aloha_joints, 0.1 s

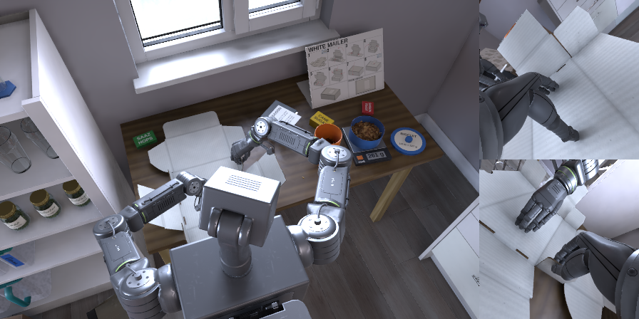R joints 67 40 -80 71 110 -58 -73, 568 -165 72, 8 2 -100, 3 100 2, 0, tips 11 32 103, 17 42 104, 3 44 104, -11 44 103, -24 43 92. L joints 59 22 -87 85 81 -44 -32, 460 -53 12, 1 -3 -100, -4 100 -3, 81, tips 12 11 102, 17 -89 104, 4 -90 105, -11 -90 102, -23 -86 87. Torso joints 705. Base. Camera -224 55 1261, 55 -15 -82, -31 -95 -3
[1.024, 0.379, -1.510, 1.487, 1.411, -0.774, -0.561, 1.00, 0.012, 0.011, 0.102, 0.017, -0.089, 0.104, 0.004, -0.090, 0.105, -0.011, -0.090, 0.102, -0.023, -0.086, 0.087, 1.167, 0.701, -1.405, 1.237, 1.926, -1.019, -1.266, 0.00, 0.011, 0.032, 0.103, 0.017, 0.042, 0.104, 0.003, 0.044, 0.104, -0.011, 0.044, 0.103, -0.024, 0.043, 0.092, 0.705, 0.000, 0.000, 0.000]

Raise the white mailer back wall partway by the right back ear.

[1.010, 0.373, -1.519, 1.475, 1.378, -0.755, -0.518, 0.91, 0.013, 0.006, 0.103, 0.017, -0.089, 0.105, 0.002, -0.090, 0.106, -0.011, -0.090, 0.102, -0.023, -0.088, 0.085, 1.098, 0.913, -1.451, 1.643, 1.684, -0.643, -1.175, 0.00, 0.016, 0.058, 0.090, 0.016, 0.028, 0.097, 0.003, 0.037, 0.101, -0.010, 0.037, 0.100, -0.023, 0.041, 0.091, 0.704, 0.000, 0.000, 0.000]
